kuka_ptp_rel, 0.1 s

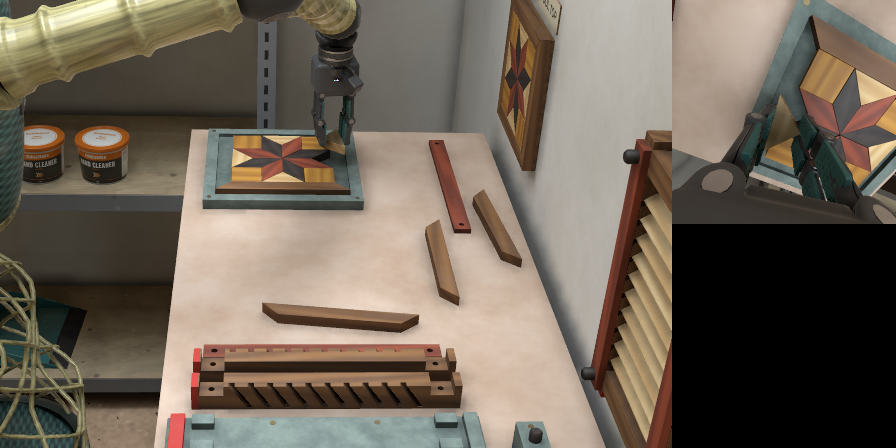R joints 110 5 59 88 113 63 -22, 738 166 81, 1 1 -100, -100 -5 -1, 32. Torso joints 584. Base. Camera 407 -1704 1005, 16 85 -51, 99 -16 4

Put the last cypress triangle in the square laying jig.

PTP_REL {A1 0.31, A2 0.27, A3 -0.49, A4 0.97, A5 -0.11, A6 -0.74, A7 2.96}
GRIP(29.1)
